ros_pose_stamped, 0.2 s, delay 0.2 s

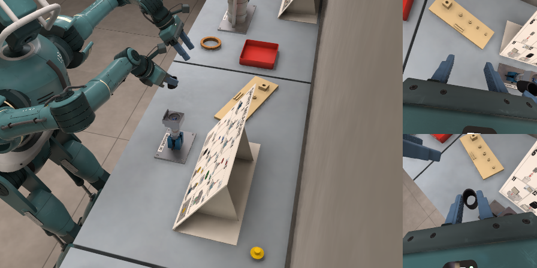R 437 184 221, 43 59 -68, 81 -59 -1, 27. L 452 338 235, 58 4 -81, 6 -100 0, 60. Base. Camera 818 -903 1092, -18 69 -70, 97 25 1
right_pose: {position: {x: 0.4367, y: 0.1836, z: 0.2210}, orientation: {x: -0.819, y: -0.413, z: -0.353, w: 0.183}}
right_gripper: {position: 0.0269}
left_pose: {position: {x: 0.4522, y: 0.3383, z: 0.2351}, orientation: {x: -0.952, y: -0.030, z: -0.305, w: 0.009}}
left_gripper: {position: 0.0600}
base: {forward: 0.0000, left: 0.0000, turn_left: 0.000}

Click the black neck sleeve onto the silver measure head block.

right_pose: {position: {x: 0.4626, y: 0.1073, z: 0.2044}, orientation: {x: -0.844, y: -0.359, z: -0.364, w: 0.160}}
right_gripper: {position: 0.0244}
left_pose: {position: {x: 0.4520, y: 0.3385, z: 0.2350}, orientation: {x: -0.952, y: -0.030, z: -0.305, w: 0.009}}
base: {forward: 0.0000, left: 0.0001, turn_left: 0.000}
